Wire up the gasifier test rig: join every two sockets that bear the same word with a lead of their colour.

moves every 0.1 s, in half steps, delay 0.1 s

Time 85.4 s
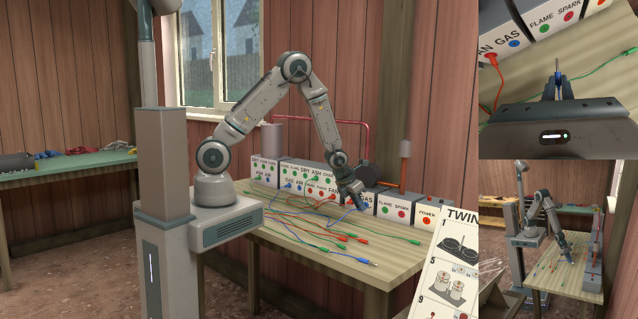C512 R610623584546587520540500408012e544496555

R496520562501464502500
R503520559500466500500
R505520552500472500500
R509518544502480499500
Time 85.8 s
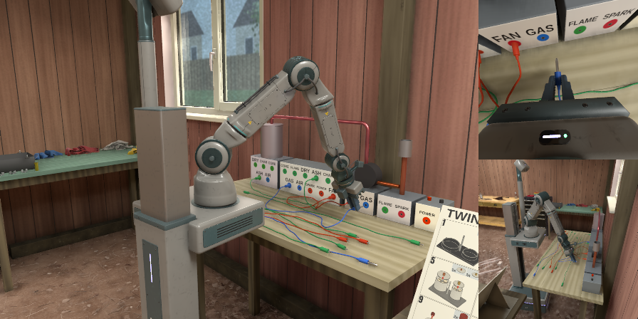C512 R610628597539587530561500421012e550502553

R510512528502488499500
R507508515
R505502509500498500500
R501502504
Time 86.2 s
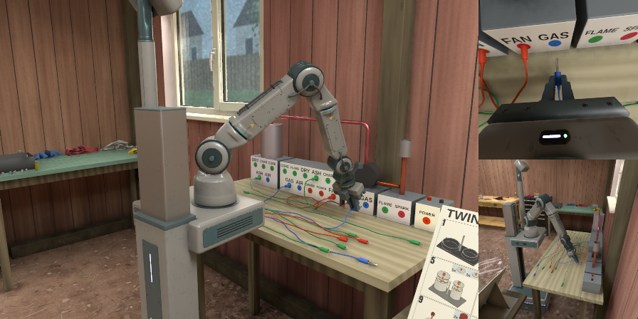C512 R612629601538586533565500424012e552505553

hold
R499500498
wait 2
R508500507
R517500515
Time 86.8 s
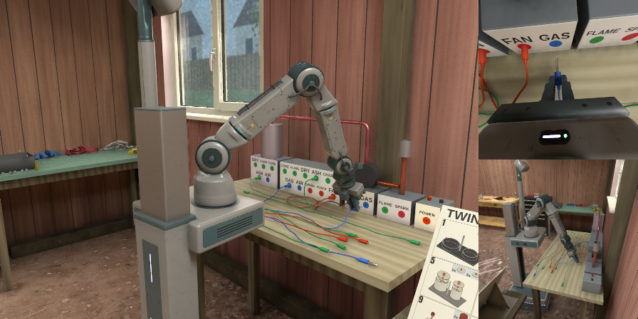C512 R612629601538586533565500424012e553505553

R522500518
R523500520
R522498518
R522500518
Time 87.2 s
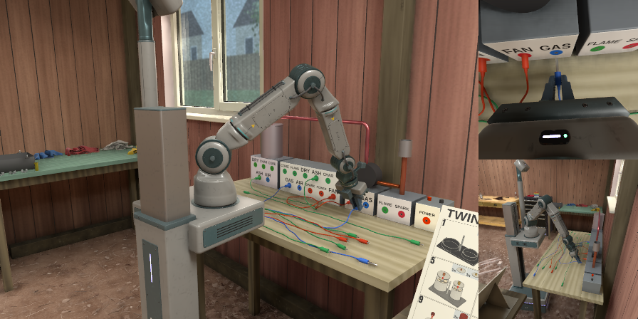C512 R617630605538587533565500424012e554507557

R521500517
R521500517
R519500518
R519500518502500499500
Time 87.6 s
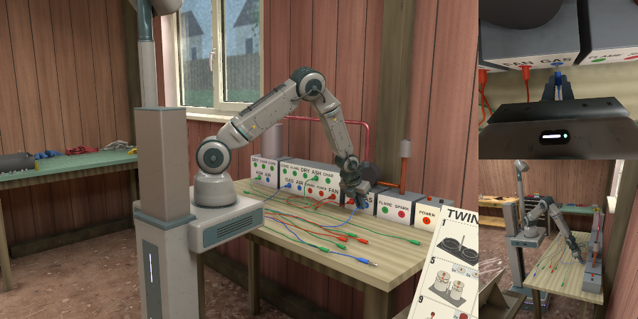C512 R621630609538587533565500424012e556509560

R521498517503500495500
R522498518
R520498515503500495500
R522498518
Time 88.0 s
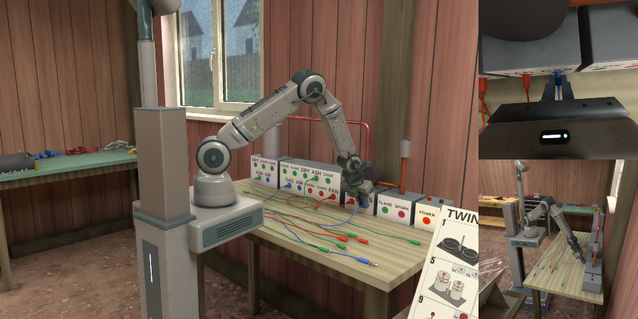C512 R623630611538586533565500424012e556511560

R522498518505500493500
hold
hold
R521498517
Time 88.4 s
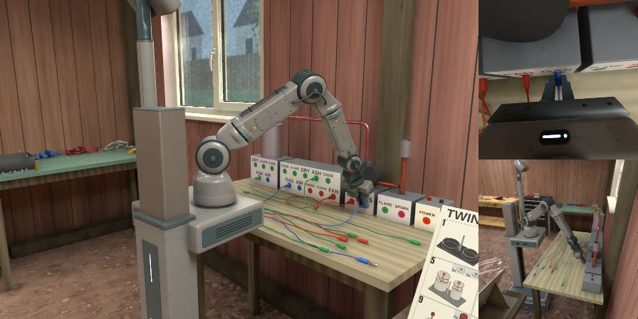C512 R623630611538586534565501424012e557511560

hold
hold
R514498512502500496500
R509498508500500497500
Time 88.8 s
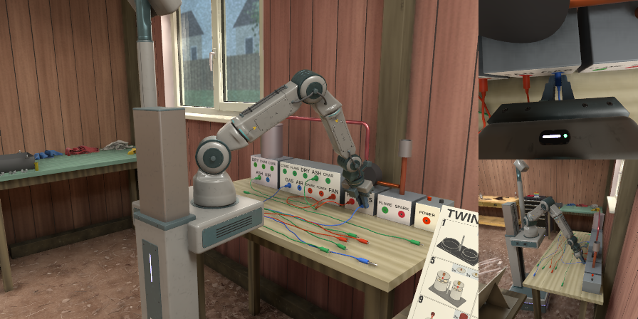C512 R623630611538586533565501424012e557511560

R504498502500500497500
R499498498500500500500
R497500500
R497500500
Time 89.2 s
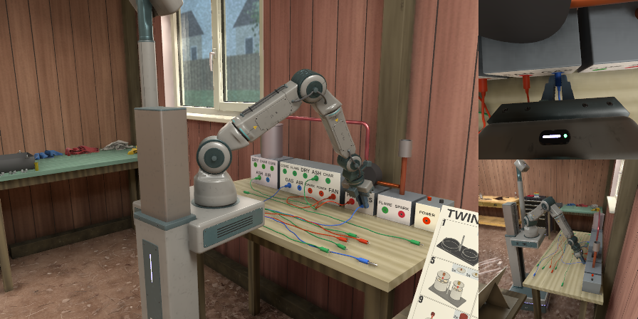C512 R623630611538587533565500424012e556510561

hold
hold
R498500497500500500510
R497500500
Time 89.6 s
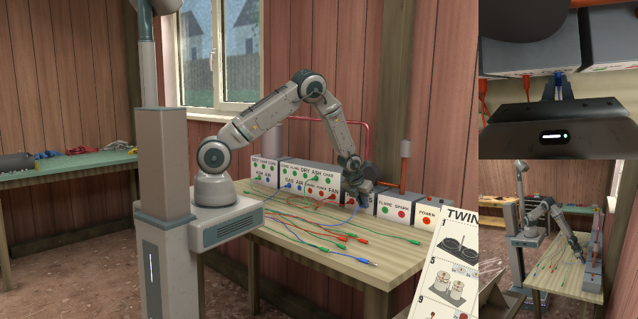C512 R623630611538586533565500424014e556510561

hold
hold
R498498497498498501504
R494494492
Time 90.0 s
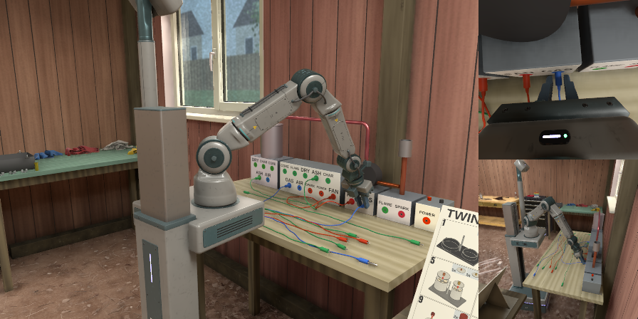C512 R623630610538587533565500424026e556510561

R486486483500502500500
R476480473500506500500
R468472456500512500500
R461470441500520500500
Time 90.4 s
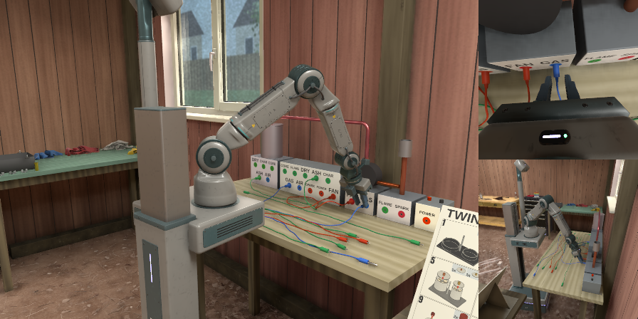C512 R618626605539587531562500422026e552504558

R460472430500526500500
R463478425500532500500
R471482421500536500500
R478488423500536500500
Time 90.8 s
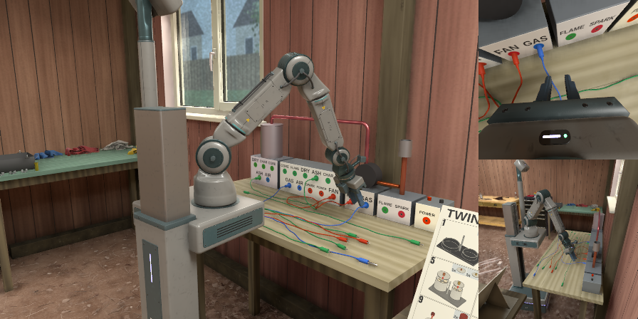C512 R611621589545586522543500410026e543495557

R484492426500534500500
R487496426498534501500
R489496425498536501500
R488498423500536500500
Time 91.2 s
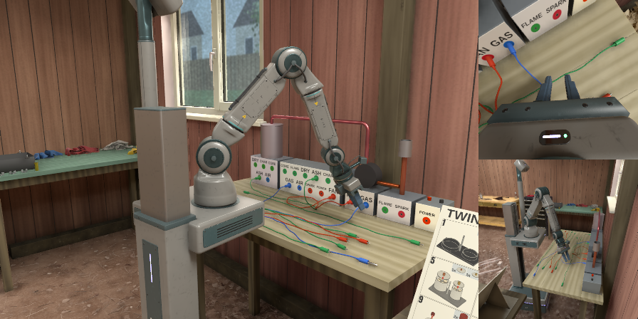C512 R608619573549587509518500402026e539491558

R484500418500536500500
R480500416500536500500
R478500418498536501500
R477500416498536501500
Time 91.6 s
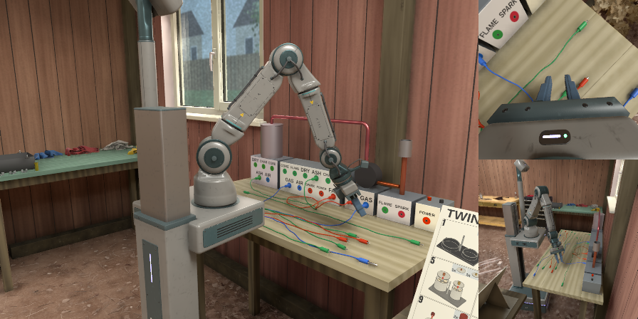C512 R604619555550587496491500400026e537490557

R476502415500534500500
R475502413499536498500
R475504413498536501500e502500486
R474506416498534501500e505502483
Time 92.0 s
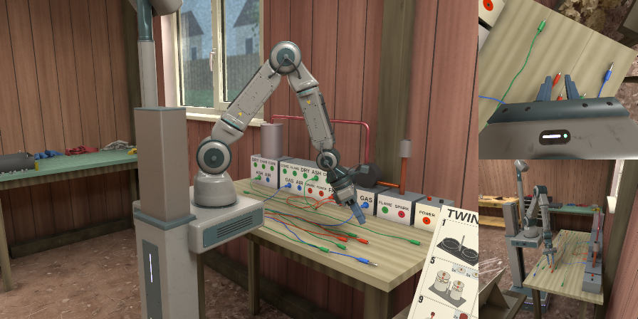C512 R598620537547587483465500406026e536489554

R476510415500534500500
R475512417500536500500
R476516422500536500500
R480520426499532498500
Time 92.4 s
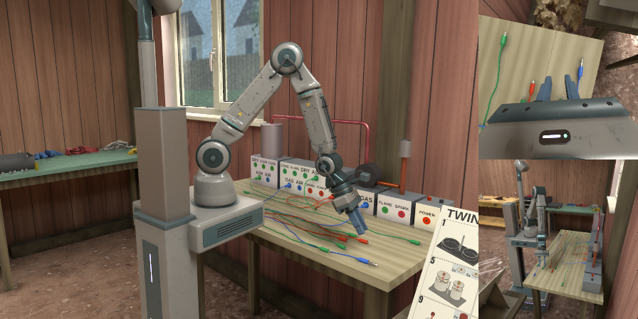C512 R593623519540587472442500418026e539491551

R484522434497528500500
R488522446498522501500
R493520465500514500500
R497514477500508500500
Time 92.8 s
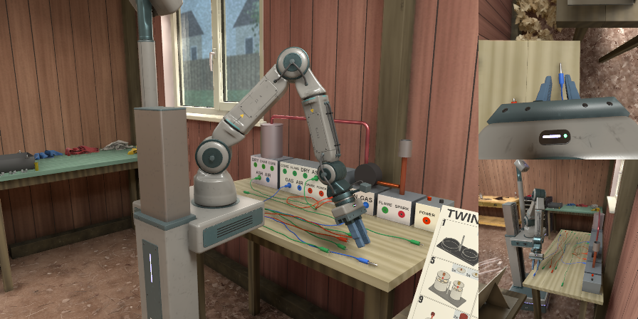C512 R591627507535587465429500429026e543495547

R500508490
hold
hold
hold
R500500500
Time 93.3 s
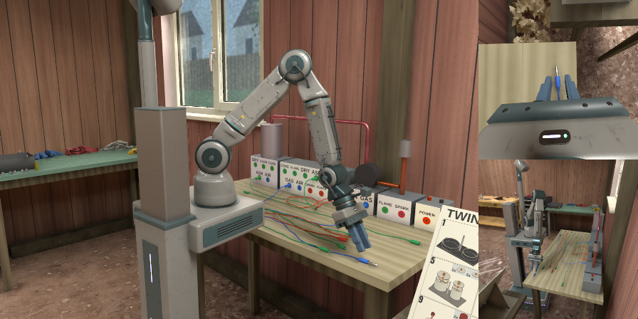C512 R591628506535587464429500430026e544496547

hold
hold
R500510503
R498522507
R496532508500498500500
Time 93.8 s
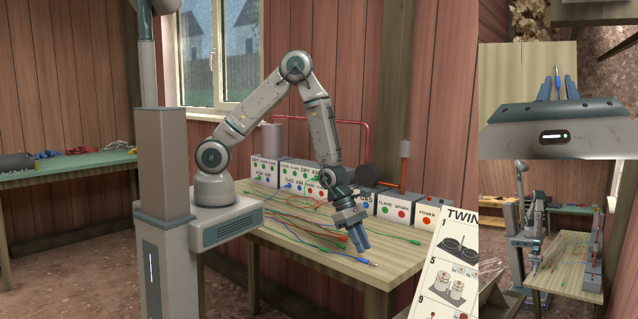C512 R591631507535587464429500430026e546498546

R496534508
R498532504
R501526502
R500520500
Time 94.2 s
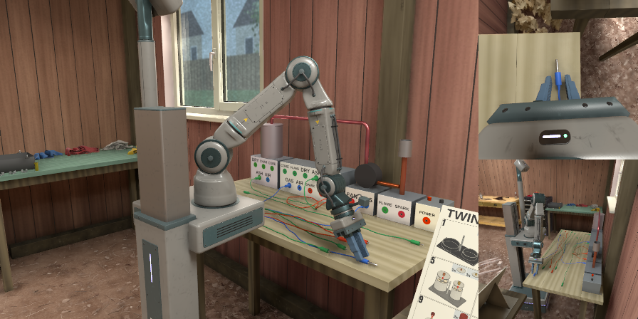C512 R590637508535587465429500429026e550503543

R500512500
hold
hold
R500506500500500500474
hold
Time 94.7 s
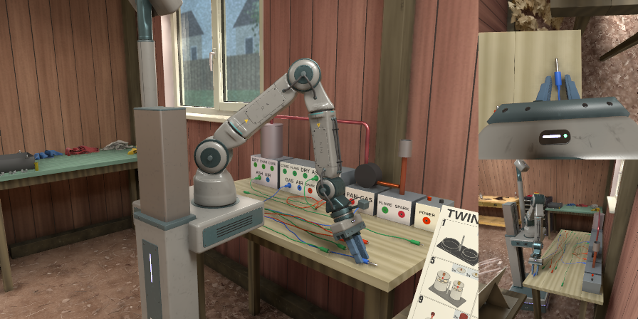C512 R590638508536586465429500429025e550503542

hold
hold
hold
hold
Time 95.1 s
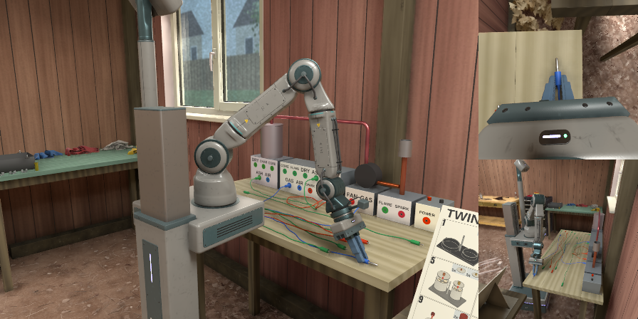C512 R591638508536586465429501429011e550503543

R496500501500500503504
R494490505
R493470513501496502500
R490450523500492500500
R489432537500488500500
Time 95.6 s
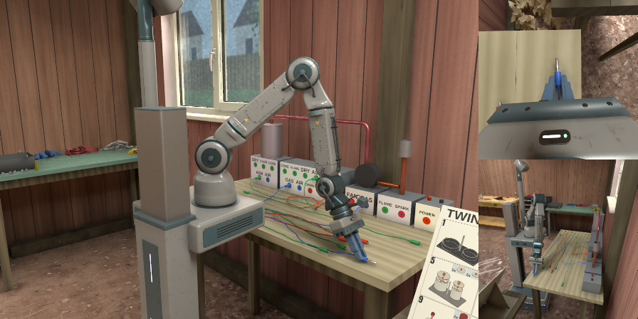C512 R589634510536587465431500428012e546498546

R487424554500484500500
R486422570500480500500
R484428579500478500500
R485442591500476500500
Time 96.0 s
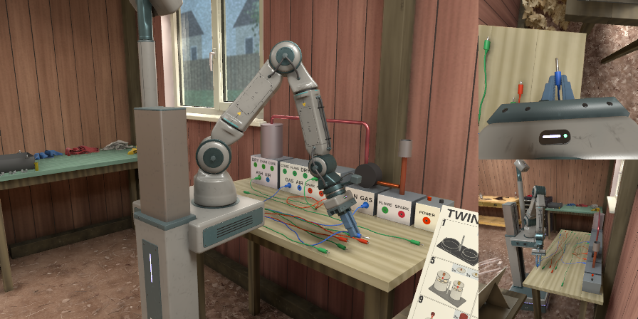C512 R586618522540587470441500420012e531485556

R489458598500474500500
R492474606500474500500
R491484611500474500500
R490492613500474500500
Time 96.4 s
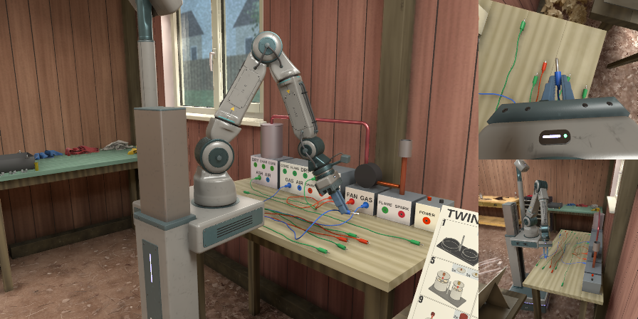C512 R584610544545586479457500410012e519480568

R487496612500472500500
R485498614500472500500
R480500613500472500500e475498530
R477500613500472500500e474498525
